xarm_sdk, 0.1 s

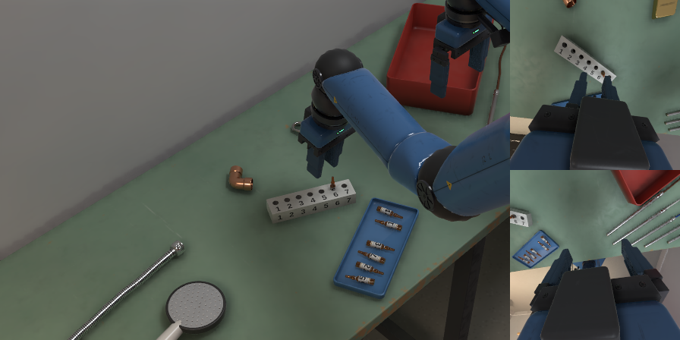R 546 -198 1011, 0 0 -100, 0 -100 0, 94. L 620 65 924, 16 1 -99, 0 -100 -1, 30. Camera -166 815 1965, 57 -44 -69, -65 -75 -7
right.set_servo_cartesian([545.6, -197.5, 1011.3, 180.0, 0.0, 0.0])
right.set_gripper_position(850)
left.set_servo_cartesian([619.9, 65.4, 923.7, -179.7, -9.4, 0.1])
left.set_gripper_position(274)

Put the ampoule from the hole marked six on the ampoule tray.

right.set_servo_cartesian([544.9, -197.5, 1011.9, 180.0, 0.0, 0.0])
left.set_servo_cartesian([622.7, 61.1, 922.3, -179.9, -9.7, 0.1])
